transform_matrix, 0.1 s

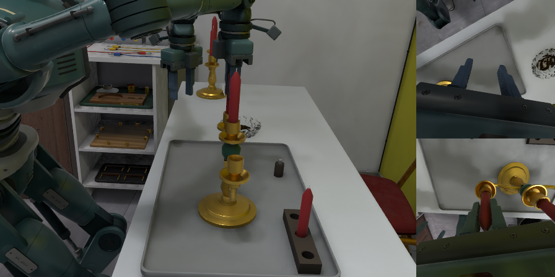R 499 -100 251, 0 1 -100, 18 -98 -1, 19. L 388 70 191, 0 0 -100, 71 70 0, 48. Base. Camera 372 -948 519, 8 91 -41, 100 -7 4
right matrix: 0.984 0.179 -0.001 0.499 0.179 -0.984 0.007 -0.100 0.000 -0.007 -1.000 0.251; gripper: 0.019
left matrix: -0.703 0.711 -0.001 0.388 0.711 0.703 0.003 0.070 0.003 0.002 -1.000 0.191; gripper: 0.048
base: 0.000 0.000 0.000

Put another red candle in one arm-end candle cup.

right gripper: 0.040
left matrix: -0.703 0.711 -0.001 0.389 0.711 0.703 0.003 0.070 0.003 0.002 -1.000 0.191
